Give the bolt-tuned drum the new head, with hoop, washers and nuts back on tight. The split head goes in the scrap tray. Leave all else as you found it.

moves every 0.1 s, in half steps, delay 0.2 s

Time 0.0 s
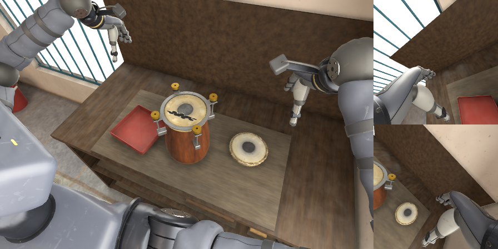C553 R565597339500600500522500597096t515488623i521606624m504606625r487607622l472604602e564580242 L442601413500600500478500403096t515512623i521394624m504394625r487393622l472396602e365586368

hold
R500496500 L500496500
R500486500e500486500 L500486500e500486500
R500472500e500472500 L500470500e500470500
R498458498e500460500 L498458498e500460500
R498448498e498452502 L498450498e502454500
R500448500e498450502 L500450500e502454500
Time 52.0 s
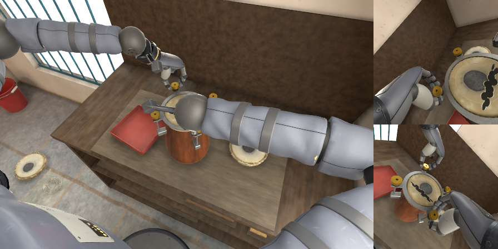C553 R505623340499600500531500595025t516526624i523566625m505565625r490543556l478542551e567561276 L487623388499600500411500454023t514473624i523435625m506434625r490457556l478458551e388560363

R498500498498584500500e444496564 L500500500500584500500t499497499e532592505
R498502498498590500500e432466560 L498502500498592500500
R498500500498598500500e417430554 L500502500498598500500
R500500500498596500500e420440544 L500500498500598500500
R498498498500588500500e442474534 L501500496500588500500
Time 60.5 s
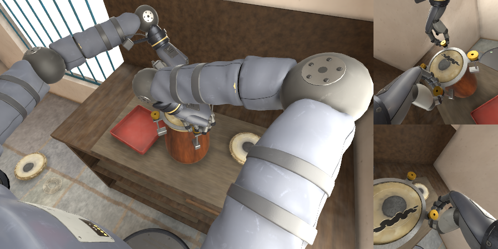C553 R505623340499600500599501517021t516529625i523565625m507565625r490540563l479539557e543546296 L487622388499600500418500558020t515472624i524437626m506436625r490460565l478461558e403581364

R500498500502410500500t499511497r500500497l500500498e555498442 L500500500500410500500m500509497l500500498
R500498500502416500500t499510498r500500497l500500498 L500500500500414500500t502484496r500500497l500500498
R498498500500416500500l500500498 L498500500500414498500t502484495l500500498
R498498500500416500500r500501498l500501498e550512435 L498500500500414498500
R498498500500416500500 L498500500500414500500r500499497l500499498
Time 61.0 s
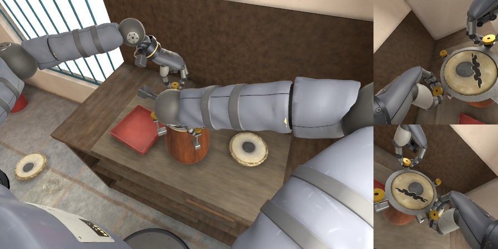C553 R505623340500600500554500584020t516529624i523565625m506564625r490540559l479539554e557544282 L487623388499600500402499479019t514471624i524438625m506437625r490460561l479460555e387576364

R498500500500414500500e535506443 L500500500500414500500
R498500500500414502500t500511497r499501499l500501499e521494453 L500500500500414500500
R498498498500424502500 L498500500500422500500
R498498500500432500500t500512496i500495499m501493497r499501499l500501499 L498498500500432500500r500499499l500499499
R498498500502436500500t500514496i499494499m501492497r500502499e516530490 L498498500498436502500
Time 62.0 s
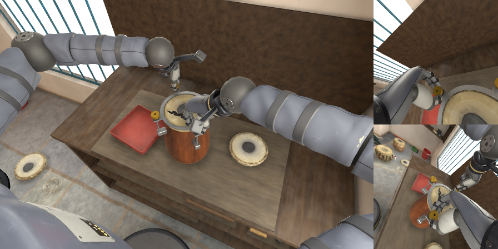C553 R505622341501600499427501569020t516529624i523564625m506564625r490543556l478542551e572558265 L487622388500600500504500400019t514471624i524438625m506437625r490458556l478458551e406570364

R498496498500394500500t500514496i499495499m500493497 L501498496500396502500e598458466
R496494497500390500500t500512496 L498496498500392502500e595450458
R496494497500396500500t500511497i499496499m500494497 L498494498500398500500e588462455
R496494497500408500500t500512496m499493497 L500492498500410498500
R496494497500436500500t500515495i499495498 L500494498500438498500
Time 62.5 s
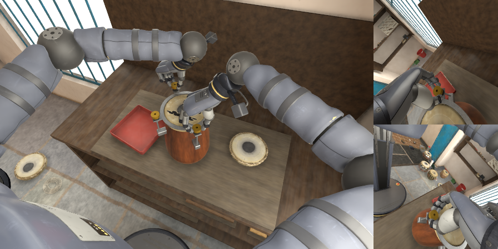C553 R505622341501600500401501490020t516529624i524564625m507564625r490543556l478542551e567573279 L487622388500600499578500438019t515471624i524438625m506437625r489457556l478458551e429564358

R498494498500470500500t500517495m500492497 L496500497500470500500
Rm500493497
hold
hold
hold
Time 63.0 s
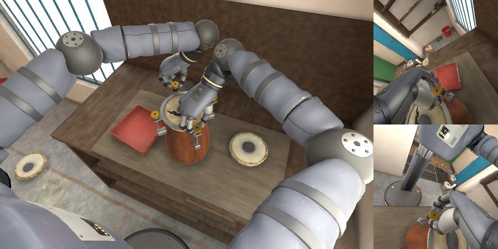C553 R505622341500600499416499445020t516529624i523564625m506564625r490543556l478542551e559575288 L487622388500600500598500481019t515471624i524438625m506437625r489457556l478458551e439565352

hold
R496494497502500498500 L496498497
hold
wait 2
R498494498500504500500t500509498i500498500m500496499
R498494498500508500500t500499500i500499500m500499500
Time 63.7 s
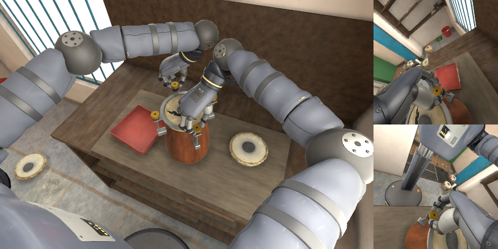C553 R505622341500600500417500445020t516529624i523563625m506563625r490543556l478542551e559574288 L487622388500600500598500480019t515471624i524438625m506437625r489457556l478458551e439565352

R498494498500514498500t500499500i500501500m500501500
R498496498500522498500t500499500i500502500m500502500
R500500500500540500500
R500504500500560500500i500501500m500501500e533498456
R500506498500582500500
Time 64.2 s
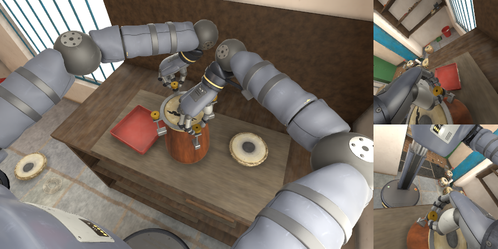C553 R504621340501600500410500457025t516526625i523565625m506565625r490543556l478542551e561574287 L487621388501600500598499480019t515471624i524438625m506437625r489457556l478458551e439565352

R500504498502598500500i500499500e546482426
R500502498502606500500
R498500498500604500500t501501499e530452434
R498498500500592500500
R500498502502580500500
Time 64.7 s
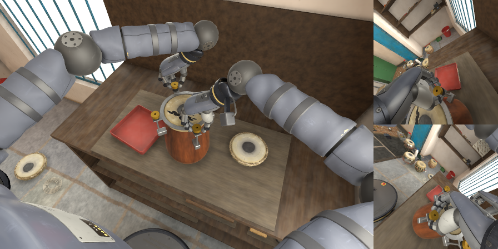C553 R505622340501600500407501537024t515526624i523565625m506566625r490543556l478542551e571571271 L487622388500600500598500480019t515471624i524438625m506437625r489457556l478458551e439565352

R500500502502574500500 Lt500485496
R498500498500574502500
R498500498498574502500t500500501e499506506 L500498500
R500500500500574500500e497538520
R502500502500574500500m500499499
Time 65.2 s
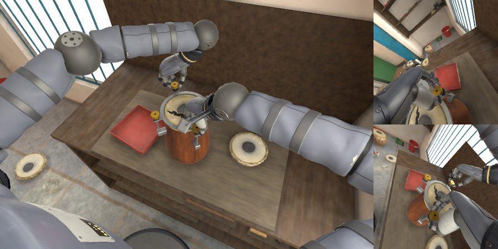C553 R505622340500600499454501589025t516526624i524565625m506566625r490543556l478542551e573560264 L487622388500600500598500480019t514471624i524438625m506437625r489457556l478458551e439565352

R502498502502572500500
R500498500502550500500
Rt500500499
R500500500
Lt502484495
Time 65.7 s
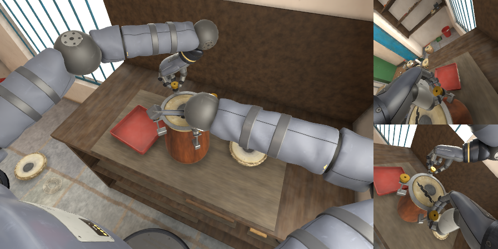C553 R505622341499600500508500600025t516526625i524565625m506566625r490543556l478542551e571565271 L487621388500600500598500480019t513472624i524438625m506437625r489457556l478458551e439565352

Rt499503500i500497500m500498500r500497510l501498508
R500500500498498500500i500496501m500497501l501498509
R498500500498494500500t499504501i500501500m500497501
R498500498500486500500t500501500i500499499m501500500
R500500498500478500500t500508498i499495498m500498498r500500499l500500499
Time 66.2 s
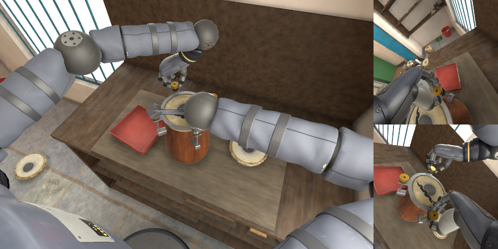C553 R505622341500600499507501600023t515527624i524564626m506565625r490540565l479539558e570565271 L487621388501600500598500480019t514471624i524438625m506437625r489457556l478458551e439565352

R500500498500462500500t501512496i499493498m500495497r500500497l500500497
R500500500500444500500
R500498500500432500500i499493498m500494498r500500497l501500497e510490471
R500498500500424500500t500512497i499492498r500500497
R500496500502422500500l501501498
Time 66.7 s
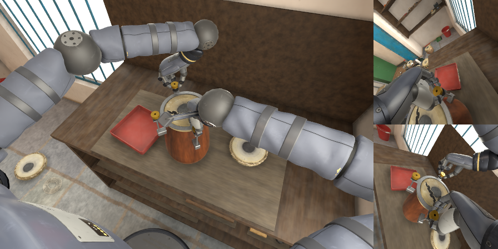C553 R505622340500600499473501596021t516528624i524564625m506564624r490540563l479539557e573566266 L487621388501600500598500480019t514471624i524438625m506437625r489457556l478458551e439565352

R500496500502422500500t500514496m500494498r500500497l500500498
R500496500500420500500t501516496i499492498m500493498l500500498e497552518
R498496500500414500500t501517495r500501497l500500498e489576533
R498496500500404500500i499491497l500501498
R498496500500398500500m499493497
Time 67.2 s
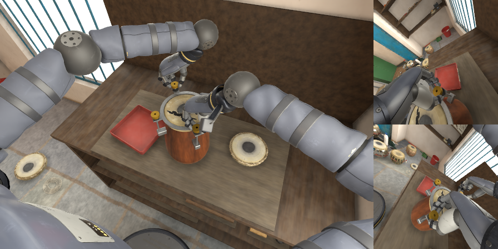C553 R505622340501600499416501555020t516528624i524563625m506564625r490540559l479540553e574570265 L487621388501600500598499480019t514471624i524438625m506437625r489457556l478458551e439565352

R498494500500406500500
R498494500500428500500r499501499l500501499 Lt503484495
R498494500500462500500
hold
Rr500502499
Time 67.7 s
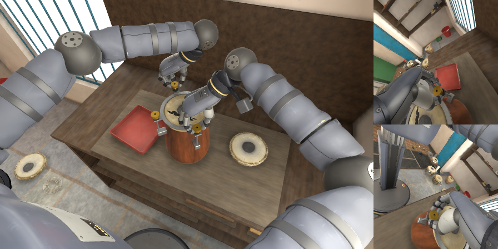C553 R505622341500600500402500482020t516528624i525563625m506563625r490541557l478541552e566580279 L487621388500600500598500480019t514471624i524438625m506437625r489457556l478458551e439565352

hold
L496494497
L495478495500502500500e494476501
L483470489500506500500e477456507
L460480474500516500500e442442520
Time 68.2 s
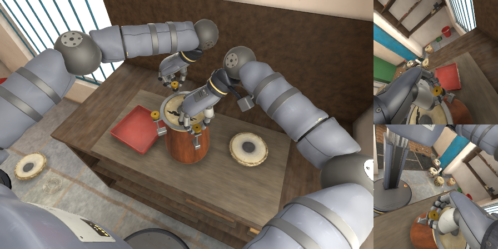C553 R505622341500600500402500480020t517528624i525563625m506563625r490543556l478542551e565580281 L487621388500600500598500480019t515471624i524438625m506437625r489457556l478458551e439565352

L435498460500522500500e419436524
L419510449500526500500e407444524
L412518438498532500500e406450518
L412528430498536500500e414452509
L408542425500536500500e422468506
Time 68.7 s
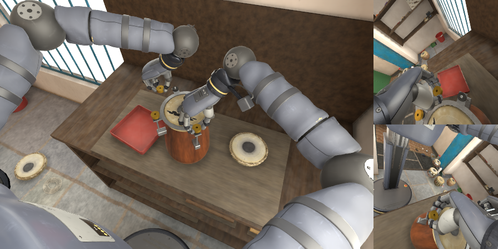C553 R505622341500600500402500480020t517528624i525563625m506563625r490543556l478542551e565580281 L473619379500600500593500463019t515471624i524438625m506437625r489457556l478458551e423551357

L413560424500538502500e434494510
Rt499516495 L420576425498540502500e449526516
L436592429498540502500e471544520
L453604436498540500500e491566521
L472614447500540500500e503598523
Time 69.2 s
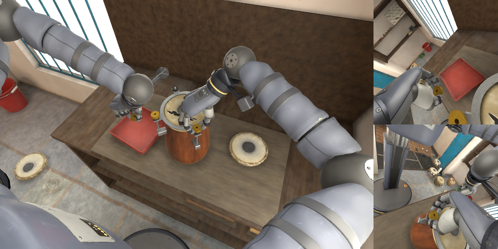C553 R505622341500600500402500481020t516528624i525563625m506563625r490543556l478542551e565580281 L451634359500600500574500433019t515471624i524438625m506437625r489457556l478458551e404546360

L490622460500540500500e503628521
Re500498500 L505628470500540500500e496650512
L519628483500540500500e488654498
L528622490500538500500e484644485
L529606498500532498500e487614478
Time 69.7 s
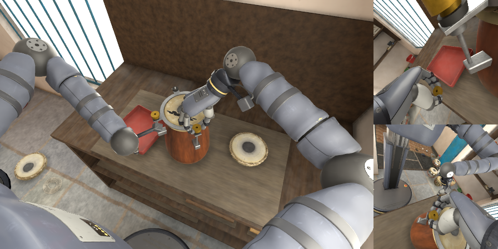C553 R505622341500600500402500480020t516528624i525563625m506563625r490543556l478542551e565580281 L447667348500600499545499411019t515471624i524438625m506437625r489457556l478458551e403574365

L524584504502522498500e491584478
L514554504502512498500t501484496i498509497e493554483
L504532503e494532489
hold
hold
